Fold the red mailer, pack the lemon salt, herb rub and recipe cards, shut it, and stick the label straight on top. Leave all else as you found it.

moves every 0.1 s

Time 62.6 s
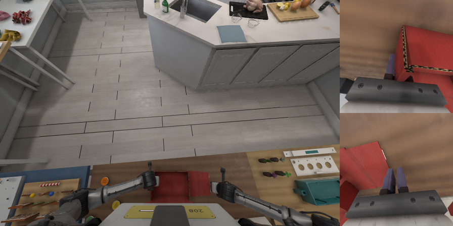C569 R574723207495600500599505491005e633620189 L471724210500597475600500499010e398649202 E500569

hold
hold
hold
R500506501
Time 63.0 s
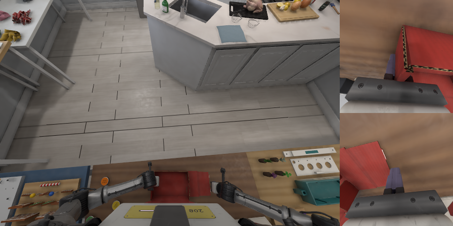C569 R575723207495600500599505491000e633620189 L471724210500597475600500499010e398649202 E500569

R499512501500499500500
R499515501
R499514501
R499511501
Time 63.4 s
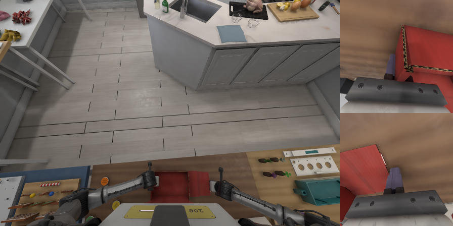C569 R574729207495600500600505492000e630623188 L471724210500597475600500499010e398649202 E500569

R499507500
R498503500
R497501500
R496500500
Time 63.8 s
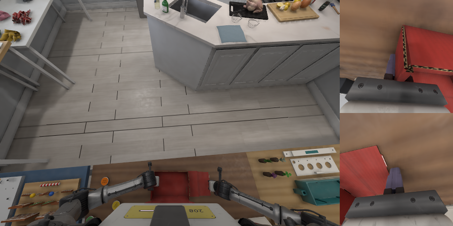C569 R573730208495600500600505492000e629625188 L471724210500597475600500499010e398649202 E500569

R495500499
R497499499496500500500
R499498499492499500500
R500498501490498501500
